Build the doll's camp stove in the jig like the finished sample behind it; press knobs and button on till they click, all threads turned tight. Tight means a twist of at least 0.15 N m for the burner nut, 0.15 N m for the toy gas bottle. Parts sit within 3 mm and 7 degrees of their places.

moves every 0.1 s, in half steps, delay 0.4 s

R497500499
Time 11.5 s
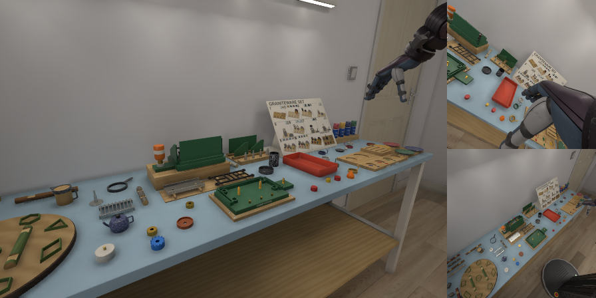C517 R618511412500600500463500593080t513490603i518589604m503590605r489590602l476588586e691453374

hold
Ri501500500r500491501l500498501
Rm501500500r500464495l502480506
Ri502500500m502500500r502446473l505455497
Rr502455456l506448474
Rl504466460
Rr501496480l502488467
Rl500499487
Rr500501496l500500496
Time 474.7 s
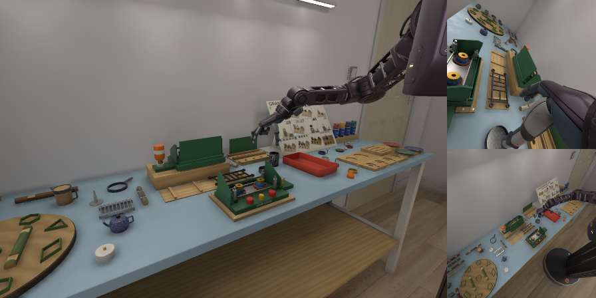C517 R541554454494600500402494516074t513496604i520583606m505583605r491534555l482532550e633506455

hold
B500503500
B500511500
B499523500
B499536500
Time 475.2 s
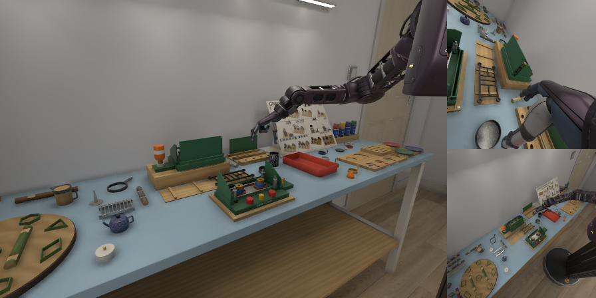C517 R541554460496600501404495527074t513496604i520583606m505583605r491534555l482532550e632506455

B499548500
B499556500
B498563499
B498566499
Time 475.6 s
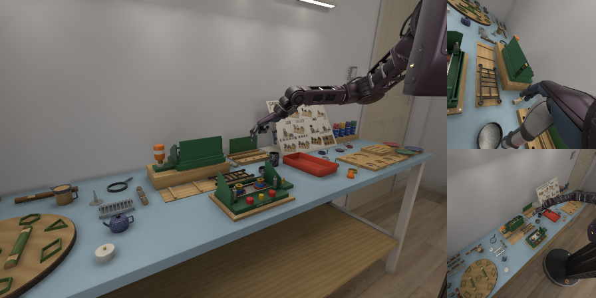C517 R538554455495600501404495527074t513496604i520583606m505583605r491534555l482532550e628506448

B498570499
B498569500
B498565500
B498558500
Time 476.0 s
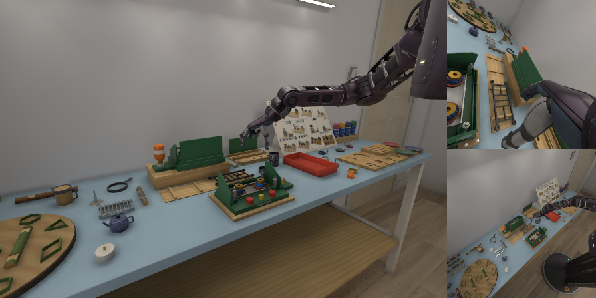C517 R527554437496600501404495527074t513496604i520583606m505583605r491534555l482532550e619506433

B498549500
B499540500
B499528500
B500515500
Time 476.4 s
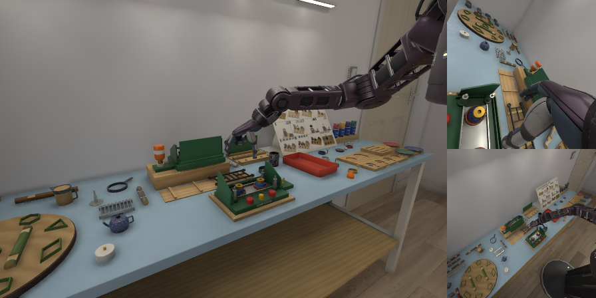C517 R513554413496600501404495527074t513496604i520583606m505583605r491534555l482532550e604506409

hold
hold
hold
hold
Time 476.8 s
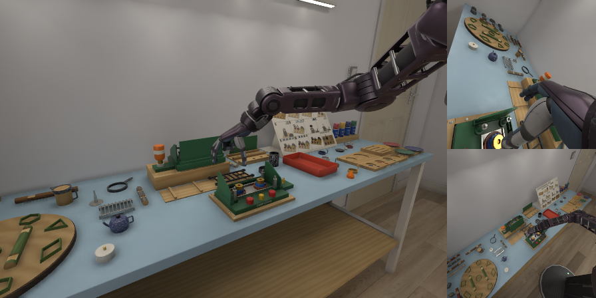C517 R504554399496600501404495527074t513496604i520583606m505583605r491534555l482532550e596506395

hold
hold
hold
hold
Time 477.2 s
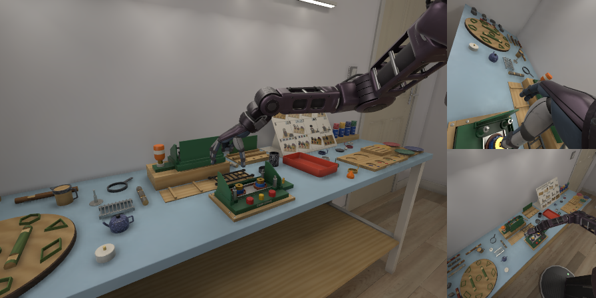C517 R504554399495600501404495527074t513496604i520583606m505583605r491534555l482532550e595506394

R501504512500508500500
R503510529500516500500
R507520556499532498500
R510526578499544498500
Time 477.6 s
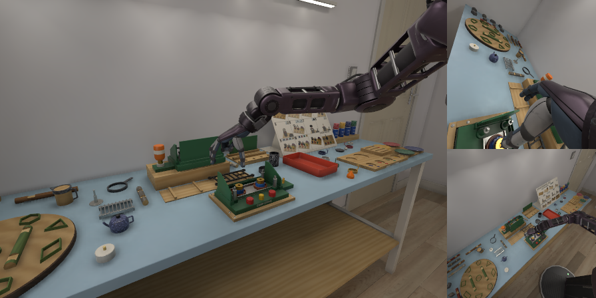C517 R503554398495600501404495527074t513496604i520583606m505583605r491534555l482532550e595506394

R511532594498552497500
R513534600498554497500
R511536601499556496500
R512536603501558497500
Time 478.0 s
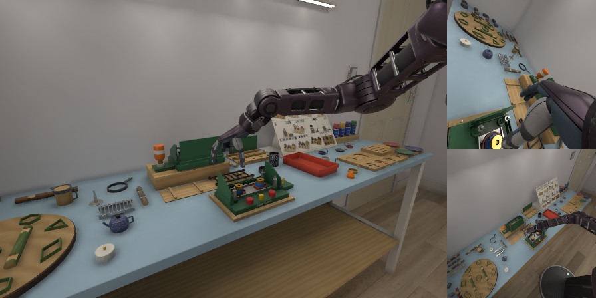C517 R504556403496600501407496536074t513496604i520583606m505583605r491534555l482532550e595507393

R512536596501554497500
R510536585501548497500
R507540560501534497500
R505542535502522499500
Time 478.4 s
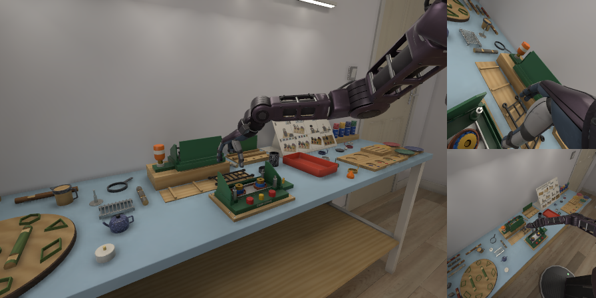C517 R506562422498600500424499565074t513496604i520583606m505583605r491534555l482532550e590510392

R503536515
R501526504
hold
hold
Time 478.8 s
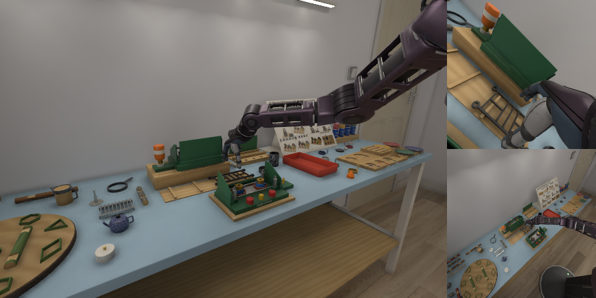C517 R508570438500600499448501585074t513496604i520583606m505583605r491534555l482532550e581513390

hold
R501498497
hold
hold
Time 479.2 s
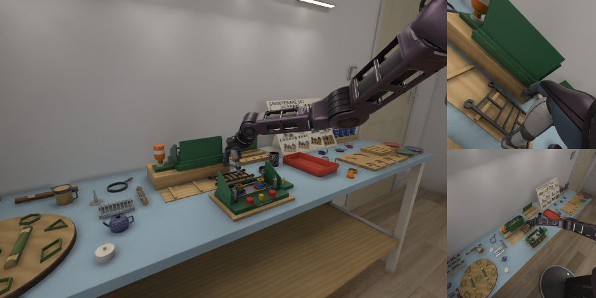C517 R508575440500600500451500587074t513496604i520583606m505583605r491534555l482532550e578515388

hold
R499508498
R497518499
R497532499
R497536499
R499534498
R500524500
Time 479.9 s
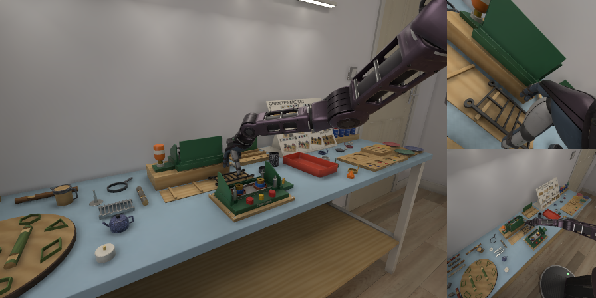C517 R508577440500600500451500587074t513496604i520583606m505583605r491534555l482532550e577516388

hold
hold
Rt500506500i499496500m500495500
R499500498
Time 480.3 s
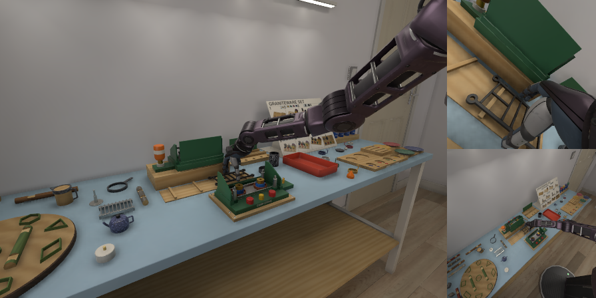C517 R508583441500600500451500587074t513496604i520583606m505583605r491534555l482532550e573517386

Rt500506500i500496500
Rt500505500i500497500m500495500
Rt500506500i500497500m500495500
Rt500501500i500497500m500500499
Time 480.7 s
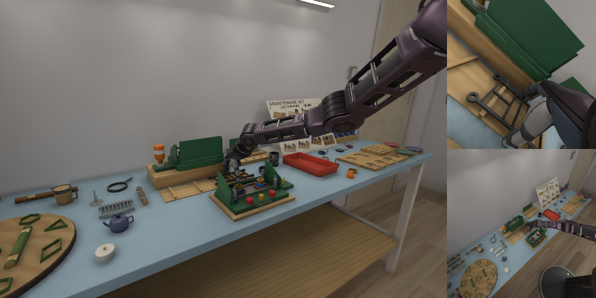C517 R508584441500600501451499587069t513498604i520581606m505580605r491534555l482532550e573517385

Rt500503501i500501500m500499500
Rt500510500i500498500m500496499r500500499
Rt500516500i500495501m500493500r500500497l501500498
Rt500517499i500493500m500491499
Ri499492500
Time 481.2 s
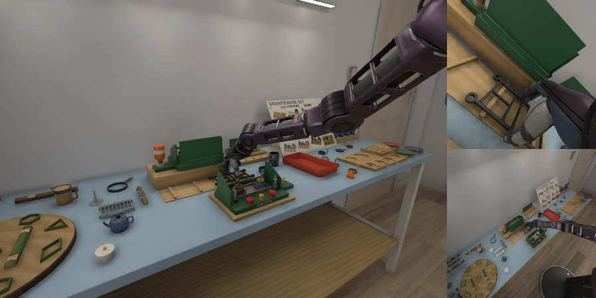C517 R508584441500600500451500587063t513502604i520577606m505577605r491534555l482532550e573517385

Rr500500498l501500498
Rr500500498
Rr500500498l500500498
hold
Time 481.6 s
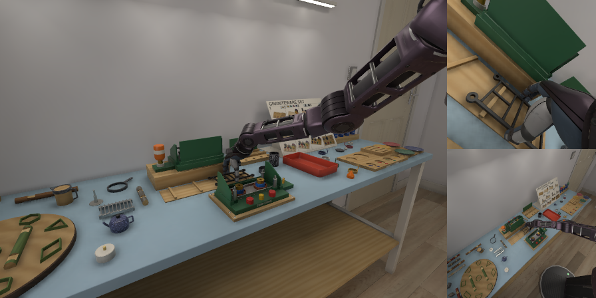C517 R508584441500600500451500587060t513504605i520577605m505577605r492534553l482532548e573517385

Ri500493501m500491500r500500498l500500498
R501490497
R501480497
R501458497t501515499r500501498l500501499
R502438496
R504422485e541474525
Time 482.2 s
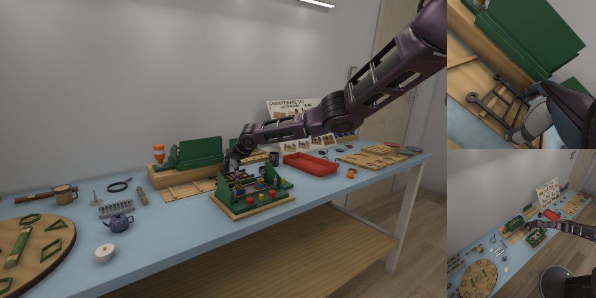C517 R508584441500600500451500587060t512504605i520577605m505577605r492534550l482533545e573517385

R511416470
R521422442
R531430418
R539450398
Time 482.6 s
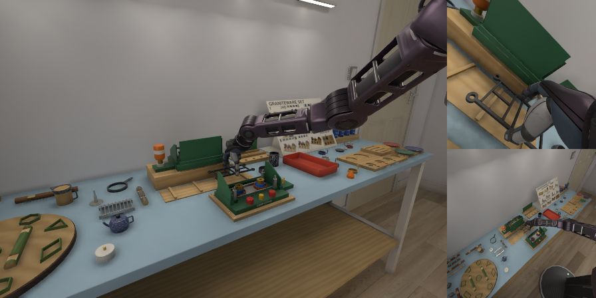C517 R508576440500600500452500587060t513504604i520577606m505577605r492534548l482533544e576516387

R542466391
R541490393497498499500
R536508403
R526528432
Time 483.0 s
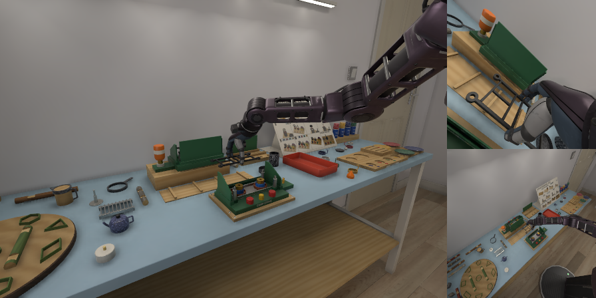C517 R512562430500600501451499587060t513504604i520577606m505577605r492534548l482533544e588512391

R515542458
R506542481
R502532492
R499518498
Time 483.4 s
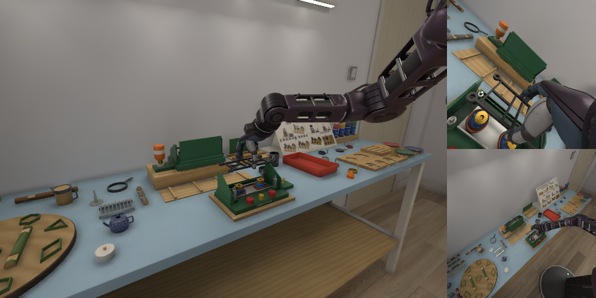C517 R520560411500600500451500587060t513504604i520577606m505577605r492534548l482533544e599512389

hold
hold
hold
hold
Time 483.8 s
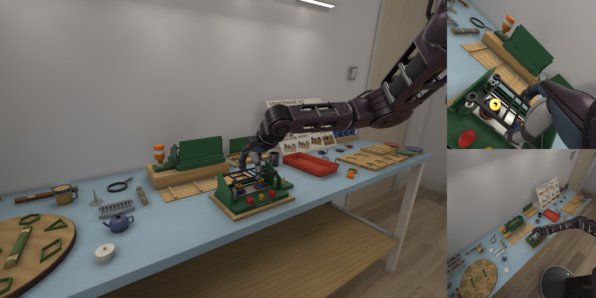C517 R521567408500600500451500587060t513504604i520577606m505577605r492534548l482533544e601515387

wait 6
R500502500503498501500
R502504499506498501500
hold
hold
hold
hold
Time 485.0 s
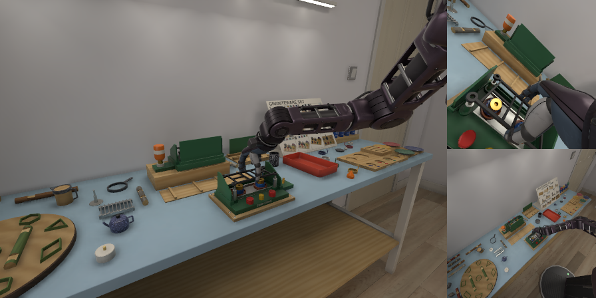C517 R521568408500600500450500587060t513504604i520577606m505577605r492534548l482533544e601515386

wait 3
R500500500
Rt502516499m499491499r500501499l500501499
R502504499
R501508497
R501510497
R499510498
R499508498499500498500
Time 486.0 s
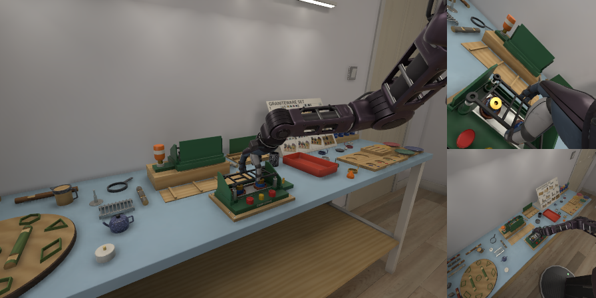C517 R521568408499600502450498587060t513504604i520577606m505577605r492535548l482534543e601516386

Rt499516499r499501500l500501500
hold
hold
hold
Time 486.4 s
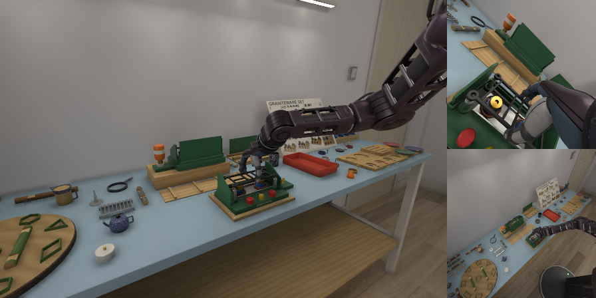C517 R521569408499600502450498587060t514504604i520577606m505577605r492535547l482534543e601516386

R501506497500500500500
hold
hold
hold
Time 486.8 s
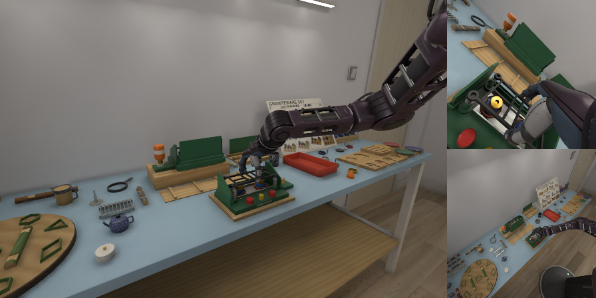C517 R521570408500600502450498587060t513504604i520577606m504577605r491536547l481535543e601516386

R499502498
R499496498
R500490500
R500486500e504488509
hold
R499494496
hold
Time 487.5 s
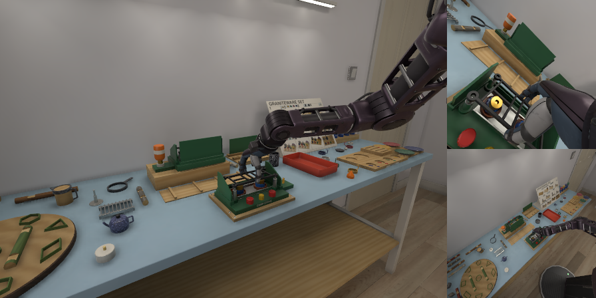C517 R521569408500600501450499587060t513504604i520577606m504577605r491536547l481535543e601516386

Rt499515500m501492500
hold
hold
hold
